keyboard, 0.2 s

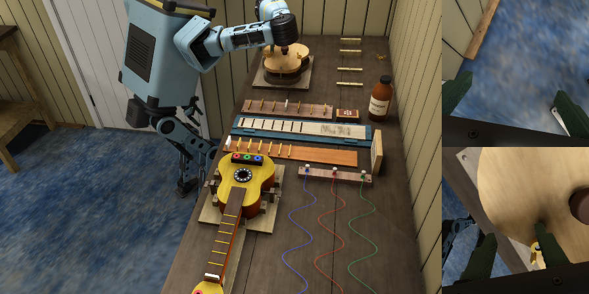R 132 831 1603, 0 100 0, 87 0 -49, 51. L -291 1464 1938, 52 85 -5, -12 1 -99, 110. Base. Camera 1825, -7 66 74, 99 10 0

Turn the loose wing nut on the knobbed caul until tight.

R> d3 f1 s21
